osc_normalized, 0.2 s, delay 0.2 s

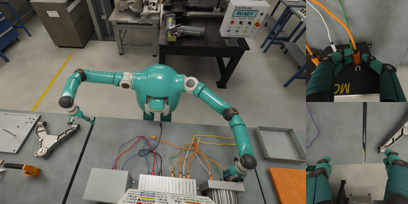R 346 -501 1076, -1 -1 -100, 1 -100 1, 126, tips 0 -75 146, 12 74 147, -12 74 147. L 596 483 957, 18 -3 -98, 19 98 1, 21, tips 0 20 145, 12 -19 147, -12 -19 146. Base. Camera 798 27 1972, -59 -5 -80, -8 100 0

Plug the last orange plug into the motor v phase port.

[0.000, 0.000, 0.000, 0.000, 0.000, 0.000, -1.00, 0.000, 0.000, 0.000, 0.000, 0.000, 0.000, 0.000, 0.000, 0.000, -0.195, -0.189, 0.088, 0.002, 0.004, -0.027, 0.58, 0.000, 0.000, 0.000, 0.000, 0.000, 0.000, 0.000, 0.006, 0.002, 0.000, 0.000, 0.000]
